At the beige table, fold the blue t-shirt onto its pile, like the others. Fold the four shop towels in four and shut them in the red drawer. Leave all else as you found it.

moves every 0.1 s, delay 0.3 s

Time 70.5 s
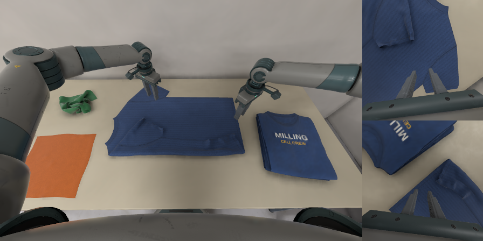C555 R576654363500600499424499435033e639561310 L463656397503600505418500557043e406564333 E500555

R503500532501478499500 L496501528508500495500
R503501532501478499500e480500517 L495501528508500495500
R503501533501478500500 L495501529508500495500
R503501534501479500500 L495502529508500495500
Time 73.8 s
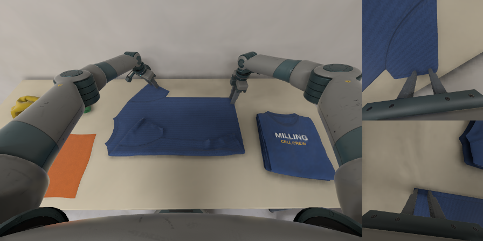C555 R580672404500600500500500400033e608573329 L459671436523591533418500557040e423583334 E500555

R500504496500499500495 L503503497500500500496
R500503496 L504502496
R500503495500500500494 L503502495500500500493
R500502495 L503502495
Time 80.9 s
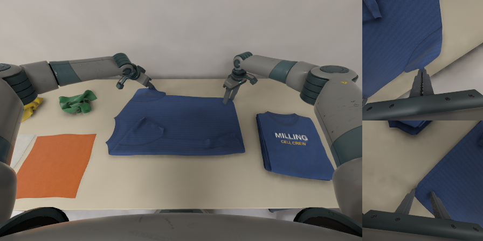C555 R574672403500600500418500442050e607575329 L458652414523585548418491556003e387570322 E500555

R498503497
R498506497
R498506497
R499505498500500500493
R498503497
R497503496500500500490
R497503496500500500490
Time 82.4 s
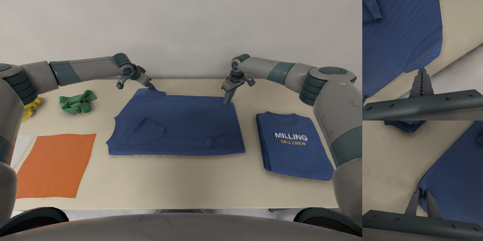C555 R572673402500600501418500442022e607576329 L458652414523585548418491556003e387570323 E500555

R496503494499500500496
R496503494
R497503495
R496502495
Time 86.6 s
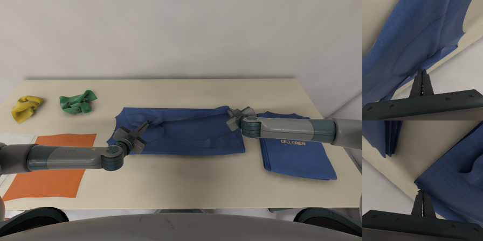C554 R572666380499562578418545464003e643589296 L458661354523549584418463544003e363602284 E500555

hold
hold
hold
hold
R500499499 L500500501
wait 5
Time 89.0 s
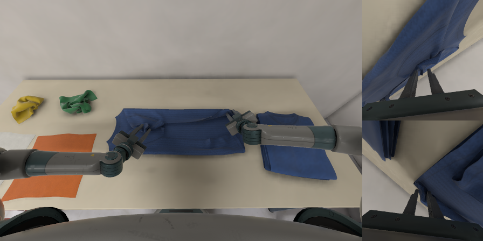C554 R572667377499557582418547467029e644592293 L458663349523548585418463543036e363604281 E500555

R501489493492502502500e504483506 L499488494491497499500
R501486491488503503503 L498484493487495499504
R502482491484504504500 L498481493484494499500e501480521
R501481492481505505500 L498481494481492499500e503478526
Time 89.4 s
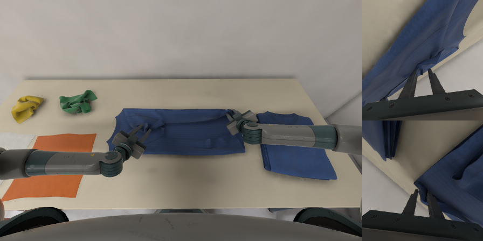C554 R572666377499558581418546466029e644592293 L458662349523550584417464543036e363604281 E500555

R501480495479507506500 L498481497479491498500e506476529
R501481498478508507500 L497483500478490498500e507476530
R500482501478509507500 L497485505478489498500e509476531
R500482504479510507500 L497486509478489498500
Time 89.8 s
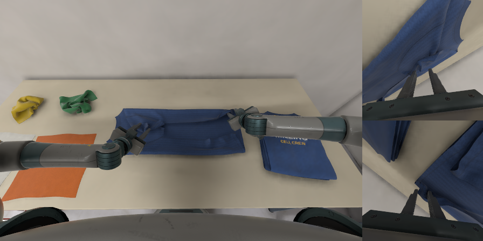C554 R572662374500569572415538463032e646584295 L458658347519561577414472543040e363599286 E500555

R500483508479511506500 L497487514479488498500
R500484511479512506500 L497488518479487498500
R499485515479513506500 L497489524479487498500
R499486518480514506500 L497490528480487498500
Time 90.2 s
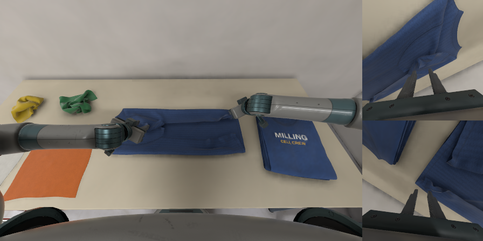C554 R573656375500584555410524464032e645575300 L457653349513577563409483539040e365592294 E500555

R499489519481513505500 L498492529482487499500
R499491519484513505500 L498494528484489499500
R499493516487510503500 L499496523488491499500
R499495513491508502500 L499496518491493499500
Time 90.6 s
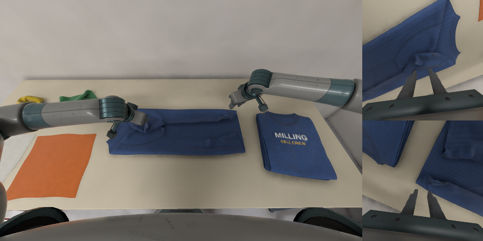C554 R573652379501594535404511473032e640570307 L455650355507589546404493528040e369585303 E500555

L500497511
R500498503497503501500
R500498501e496497504
hold
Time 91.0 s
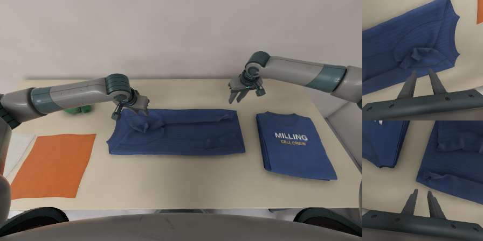C555 R573650384500598520401503483032e634568313 L455649363504594533402497519040e374582309 E500555

hold
hold
R500499498499500500500 L500500500499498500500
R500499497498500500503 L502501501497496500500
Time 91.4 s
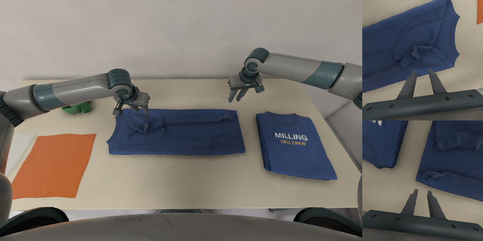C555 R573650385500598517401502486032e633567315 L455648365503595531401498517040e375582310 E500555

R500499495496500500500 L504502502494492500500e512498511
R499499492494501500500 L506504504492489500500
R499500487492501500500 L507507504489486499500
R499500482490502499504 L508510505488483499500
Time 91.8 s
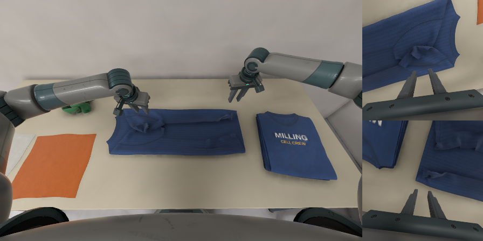C555 R573650385500599517401502486035e633567315 L455649365503595530401498515040e375582311 E500555

R500501477491503499500 L508513504488481499500
R499501474492503500500 L508516503488480499500
R499502470494504500500 L507518502490480499500
R499502467495504500506 L507519501491479498500
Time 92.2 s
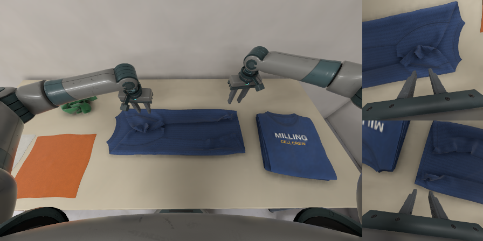C555 R573650382500600509401501487039e631567316 L457651366500598520400500503040e381582315 E500555

R499502463497505500500 L507521500492479498500
R498502460498505500503 L506524498493479498500
R497502459499505500500 L505525497495481498500
R497502460499505500500e513499488 L504524496496483499500
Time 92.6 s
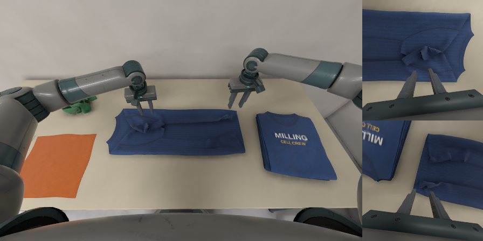C555 R572651374500600502400501491045e633567314 L459656368498600508402500481040e387586318 E500555

R497502466499505500500e510501490 L503520497498486499500
R498501472e508500492 L502515497499489499500
R498501479 L502510495
R499501483500501500505 L502506492
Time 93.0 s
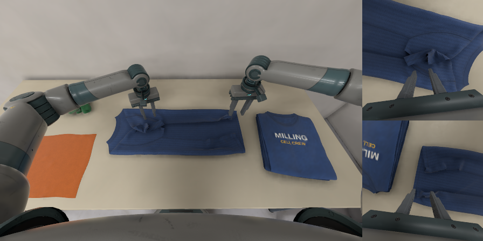C555 R572652362501600501400501496048e637568310 L461664367499600501408500461040e391591318 E500555

R499501483 L502504486
R499501480500500500503 L503503481
R498501478 L504502475e495503496
R498501476 L505502470
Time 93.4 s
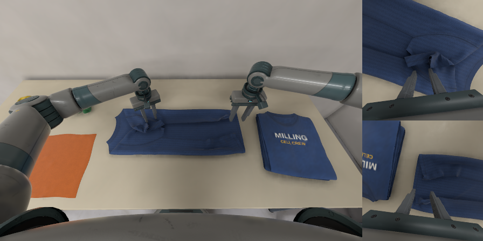C555 R571653355501600500400501499053e640568308 L462668366500600500412500453040e392594318 E500555

R498501478 L505501467
R498501480 L505501465
R498501482 L505500465
R499501483 L505500465
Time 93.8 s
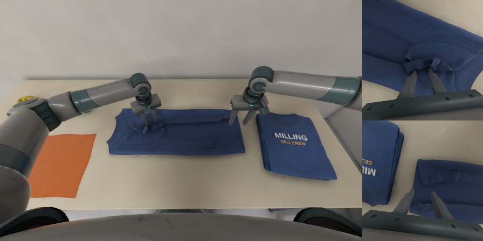C555 R571653349501600501400501499056e642568305 L463669360500600501412500452040e390595316 E500555

R499501484 L504500464
R499501484 L504500463
R499502484 L503499461
R499502484 L503499458e494505492
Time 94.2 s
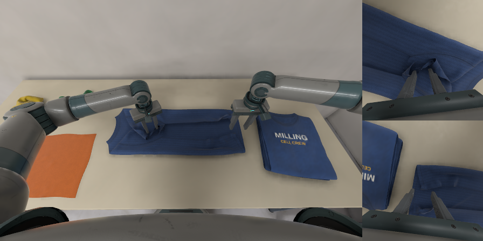C555 R571654344501600501400501499056e643569303 L465669350500600501412500453040e388597313 E500555

R499502485 L502499458
R499501485 L502499461499500500503
R499501486 L502499469
R499501486e502499498 L503498479
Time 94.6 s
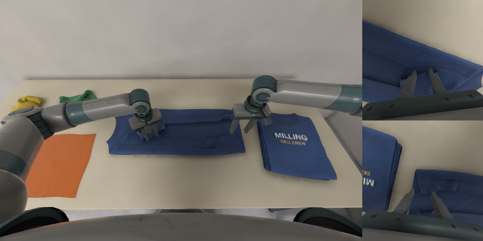C554 R571654339501600500400501499056e645570302 L466669338500600501412500452040e386599310 E500555

R499501487 L505492488500502500500
R500501488 L507485495500504500500
R500501488 L510476498500507500500
R500501489 L512469499500509500503
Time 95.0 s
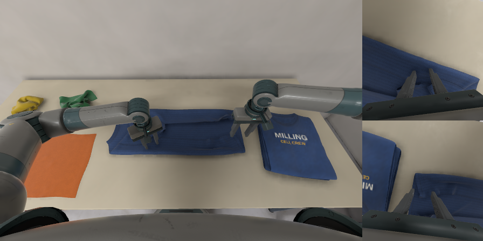C554 R570655335501600500400501499056e646570301 L467669328500600500412500452043e384601308 E500555

R499501490 L513466500500510500500
R499501492 L512466500500510500500
R499501494 L510471500500509500500
R500500495 L507478500500507500500
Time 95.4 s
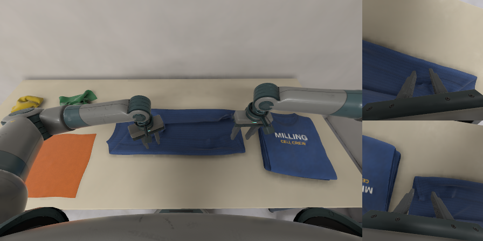C554 R571656332501600500400501499056e647570299 L470663327500600500410500457044e386599311 E500555

L505486499
hold
R499499499 L500496499
hold
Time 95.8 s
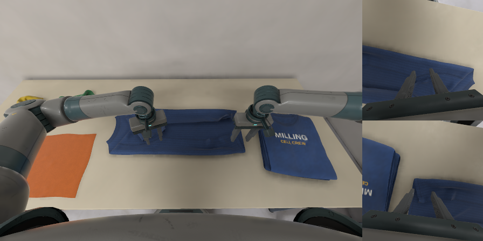C554 R570656330500600500400500499056e647570299 L473654328500600500406500467046e389595316 E500555

L499499499
hold
hold
R498499499 B500499500
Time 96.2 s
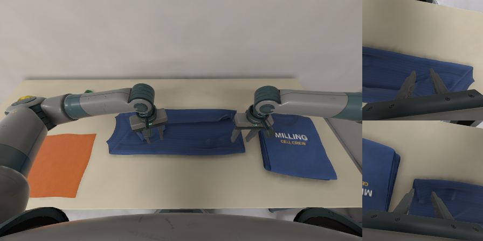C554 R570656329500600500400500499056e647570299 L474652328500600500405500468046e390594317 E500555

R496499499 B500497500
R493499499 B500494500
R491499499 B500492500
R489499499 B500490500
R486499499 B499489500
R483499500 B499487501
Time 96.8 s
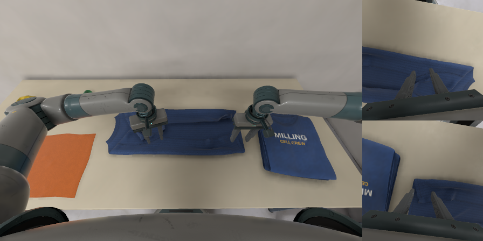C554 R570656330501600500400501499056e647571299 L474653328500600500405501468046e390594317 E500555

R481499499 B500486501
R480499500 B500484500
R479500500 B500484500
R478500500 B499483501
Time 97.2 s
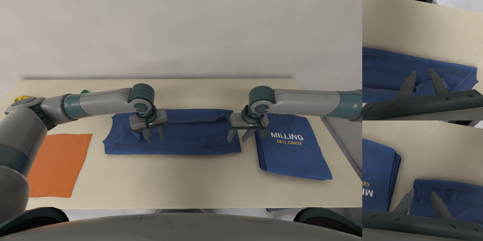C555 R566656329501600500400501499056e644572302 L474653328500600500405500468046e390594316 E500555

R478499499 B499484501
R478499499 B499484500
R478499499e483502516 B500485500
R479499500 B500485500
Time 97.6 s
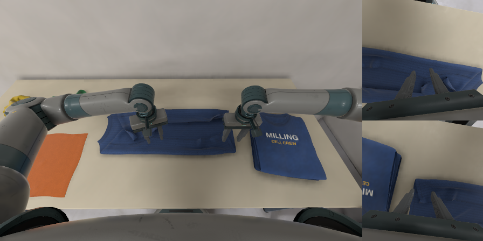C555 R559656330501600500400501499056e639574307 L474653328500600500405500468046e390594316 E500555

R481499500 B500487500
R483499500 B500489500
R485499499 B500490500
R487499499 B499492500
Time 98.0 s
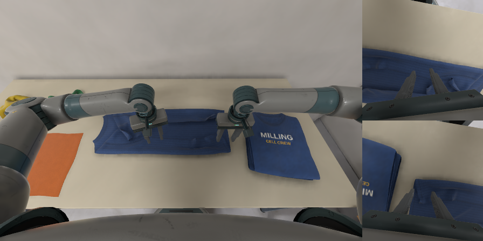C554 R553656330501600500400501499056e634575312 L474653328500600500405500468046e390594317 E500555

R491499499 B499494501
hold
R496499499
hold
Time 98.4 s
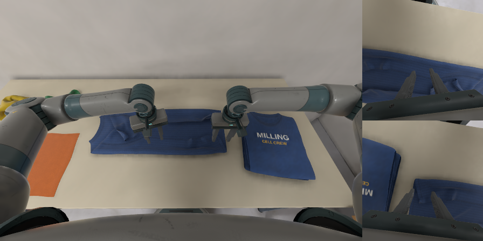C555 R548656330501600500400501499056e630576314 L474653328500600500405500468046e390594316 E500555

hold
hold
hold
L503499505500501500500
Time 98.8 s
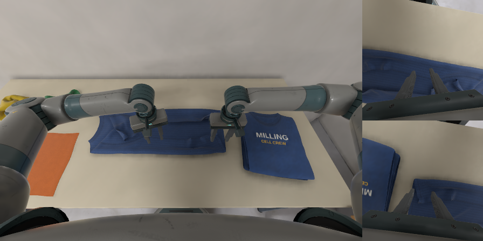C554 R547656330501600500400501499056e629576315 L474653328500600500405500468046e390594316 E500555

L506498512500501500503
R500500499 L512497524500503500500
R500500498 L518496534500504500500
R500501498 L526496544500505500500
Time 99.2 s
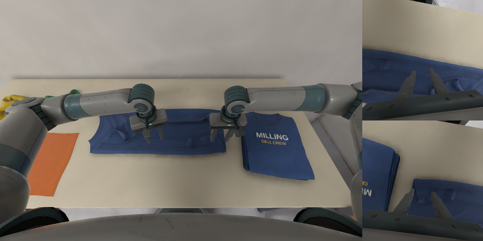C554 R547656330501600500400501499056e629576315 L474653328500600500405500468046e390594316 E500555

R500501497 L532496551500506500503
R501502497500501500500 L537496553501507500500
R500502497 L540497553501507500500
R500503497 L543497550501507500500
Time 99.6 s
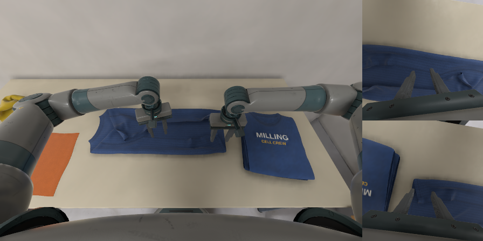C554 R547657330501600500400501499056e629576315 L479652337500600500404500472049e396593320 E500555

R500503497 L545498547501507500504
R500503497 L547498542501507500500e555488520
R500503497500500501500 L548499538501507500500
R499503497 L552499534501507500500
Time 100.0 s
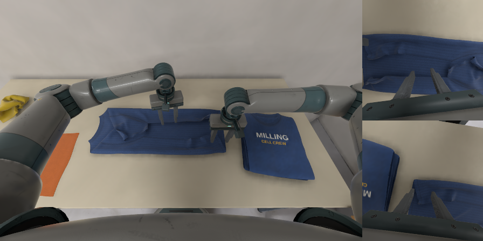C555 R547658329501600500400501500056e629577315 L490652353500600499402500479052e409590328 E500555

R499503497 L557501532502508499500
R499503497 L562503530502508499500
R499503497 L566505528502508499500
R499503497 L567508525501508499500
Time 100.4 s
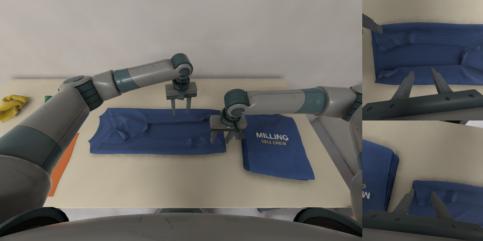C555 R547659328500600500400500500056e629578314 L504651366499600499401499486056e426587333 E500555

R499504497 L566511521501507500503
R498506497 L561514516501506500500
R498508497 L555517511
R498513497 L544523506
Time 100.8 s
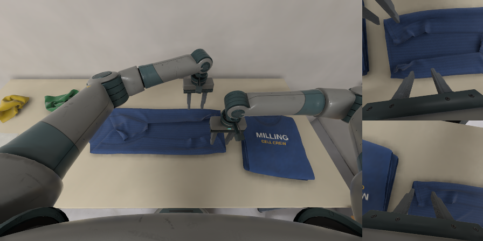C555 R547660328500600500400500500056e629579314 L524653375500600499400500494056e448585335 E500555

R498516497 L534529502
R498517497 L522530500
R498515498 L514526499
R499510498 L507517499
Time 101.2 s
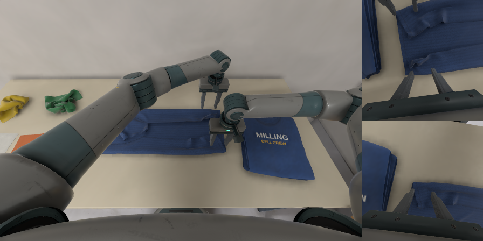C555 R546663327500600500400500500056e629580314 L541658380499600498400499499059e471583332 E500555

hold
hold
hold
L499499498
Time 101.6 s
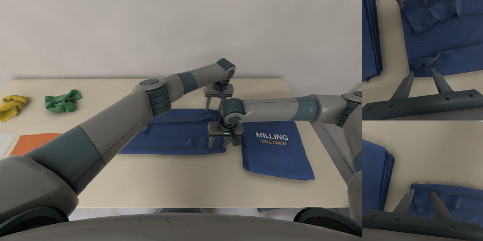C555 R546668327500600500400500500056e628583313 L547667380500600499400500500059e481586328 E500555

L499499498
hold
hold
hold
L498498498
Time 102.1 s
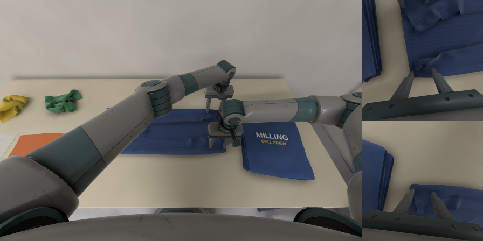C555 R546668327500600500400500500056e628584313 L548668380500600500400500500059e482586327 E500555

hold
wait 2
R498503499 L498503498
R498506499 L497507499
R497509499500500499500 L496510500501501500500
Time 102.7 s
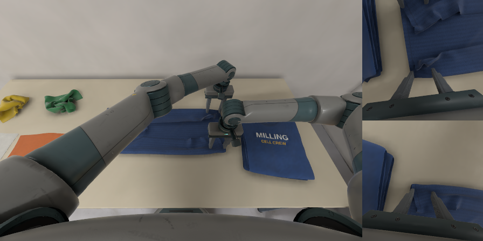C555 R546668327500600500400500500056e628584313 L548668380500600500400500500059e481586327 E500555

R497509499 L497510500
R497507499 L497507500
L498504499500500499497
hold
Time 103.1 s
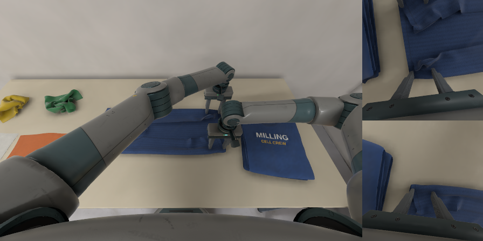C555 R546670327500600500400500500056e628585313 L547670380500600500400500500059e482587327 E500555

hold
hold
hold
hold
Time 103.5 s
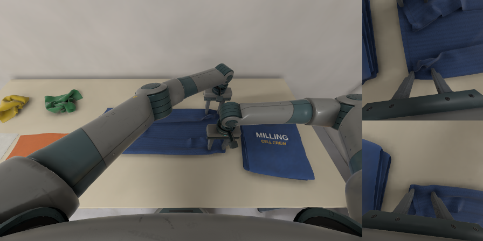C555 R546672327500600500400500500056e627586313 L547672380500600500400500500056e482588327 E500555

R499500499 L498500499500500500503
R499501499 L498501499500500500503
R499502499 L499502498501500500497
R500503499 L499503498
R499503499500500500493 L498504498500500500493
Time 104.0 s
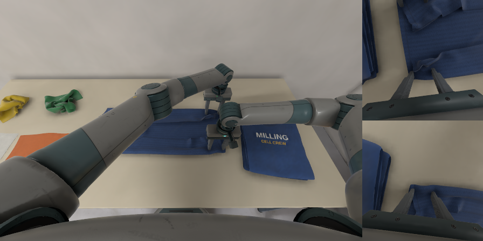C555 R546672327500600500400500500056e627586313 L547672380500600500400500500059e482588327 E500555

R497504499 L497503499500500500500
R496503499500500500493 L495502499500500500494
R495502499 L494502499
R495502499500500500493 L493502499500500500492
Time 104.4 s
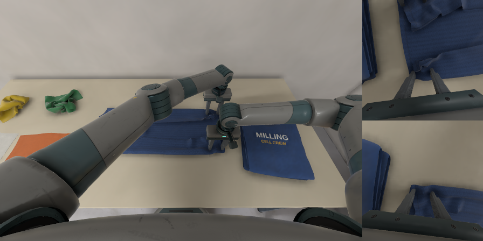C554 R546673327500600500400500500050e627587313 L547673380500600500400500500049e482589327 E500555

R494502499 L493502499
R494502499500500500493 L493502499500500500494
R494502499 L493503499
R494502499500500500493 L493502499500500500493
